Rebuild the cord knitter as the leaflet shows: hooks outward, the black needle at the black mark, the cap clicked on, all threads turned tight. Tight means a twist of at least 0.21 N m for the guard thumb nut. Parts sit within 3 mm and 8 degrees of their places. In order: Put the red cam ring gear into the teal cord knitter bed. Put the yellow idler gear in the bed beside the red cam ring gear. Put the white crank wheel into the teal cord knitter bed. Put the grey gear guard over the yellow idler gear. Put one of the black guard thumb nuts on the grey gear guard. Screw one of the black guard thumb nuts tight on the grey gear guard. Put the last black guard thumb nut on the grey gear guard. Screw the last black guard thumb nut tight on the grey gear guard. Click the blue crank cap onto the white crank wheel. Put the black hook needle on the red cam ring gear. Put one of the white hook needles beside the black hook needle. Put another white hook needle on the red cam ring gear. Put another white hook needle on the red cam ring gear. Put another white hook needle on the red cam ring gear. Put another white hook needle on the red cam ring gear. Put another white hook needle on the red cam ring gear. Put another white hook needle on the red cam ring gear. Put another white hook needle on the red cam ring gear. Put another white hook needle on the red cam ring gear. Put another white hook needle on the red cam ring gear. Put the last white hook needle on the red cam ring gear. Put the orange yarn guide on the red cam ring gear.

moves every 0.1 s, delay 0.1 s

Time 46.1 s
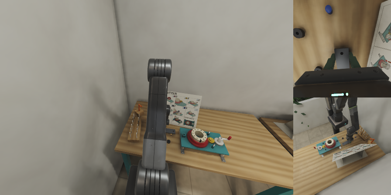C535 R533682386500600500519500598043e513539355

R502472499500503500500
R506458497500506500500
R511451496500508500500
R519450494500511500500
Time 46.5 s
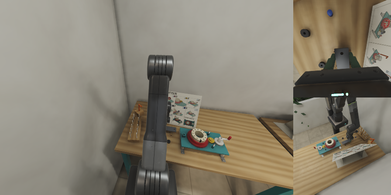C535 R534672386500600500523500597043e513532346

R528454492500515500500
R537461490500519500500
R543468488500522500500
R548476486499526500500
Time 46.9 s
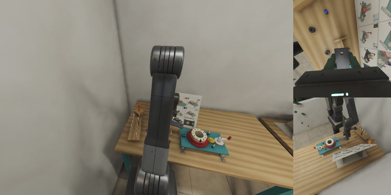C535 R546653383500600501544500590043e517523331

R552483485499528500500
R553490485500530499500
R554494486500531499500
R554495486499532499500
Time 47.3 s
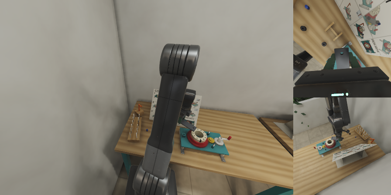C535 R567645378499600501576500565043e525522325

R554495485499532499500
R553497485500530499500
R553499485500529500500
R553505485500527500500
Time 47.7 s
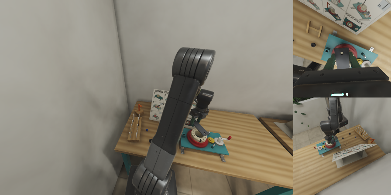C535 R590643372500600500597500524043e536525325

R551511486500523499500
R544521487499518499500
R534528490499514499500
R520528494500509499500
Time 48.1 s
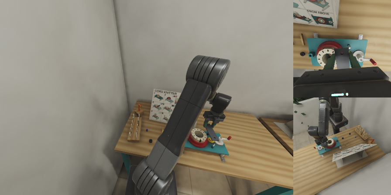C535 R610647367500600500600500493043e550532328

R508522497501505499500
R501512499
R499504499500500500500
hold
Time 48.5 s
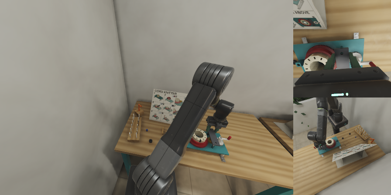C535 R618658365500600500598500480043e556538331

hold
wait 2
R497499500
hold
hold
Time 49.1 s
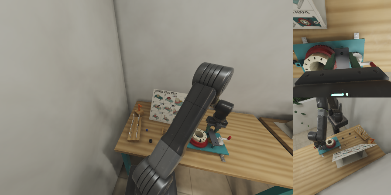C535 R617658365500600500598500481043e557538331

hold
R499499499500501500500
R500500499501501499500
R500503499
R499506499
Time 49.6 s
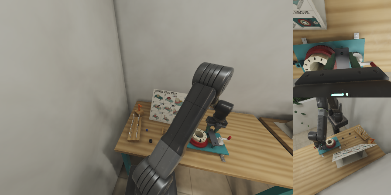C535 R617659365501600501598500480043e556538331

R499511499
R499514499
R499511499
R499505499
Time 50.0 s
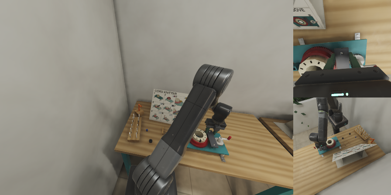C535 R617664365501600501598500480043e558540333

R499501499
hold
hold
R499499499500500500510
R499499499500500500506
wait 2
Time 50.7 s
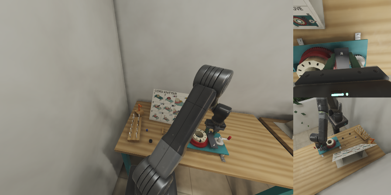C535 R617665364501600501598500480043e559540333

R499497500
R498486500
R497473499500500500492
R491460498500499500500
